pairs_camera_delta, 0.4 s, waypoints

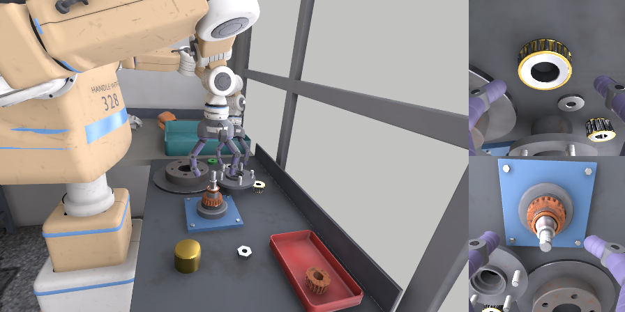R -56 40 643, -8 92 38, -97 3 -25, 79, tips 0 -52 146, 0 43 147. L -9 23 961, -5 100 4, 100 5 7, 82, tips 0 52 146, 0 -46 147. Base. Camera 427, 8 -92 -38

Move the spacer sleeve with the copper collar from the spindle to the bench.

R: position x=-1 y=+18 z=+7 rotation rx=+0.0 ry=+0.1 rz=-0.1 grip=-22 thumb thumb_x=+0 thumb_y=+13 thumb_z=+0 index index_x=+0 index_y=-11 index_z=+0 | L: position x=-1 y=+10 z=+4 grip=-13 thumb thumb_x=+0 thumb_y=-6 thumb_z=+0 index index_x=+0 index_y=+3 index_z=+0 | base forward=+0 left=+0 turn_left=+0.0
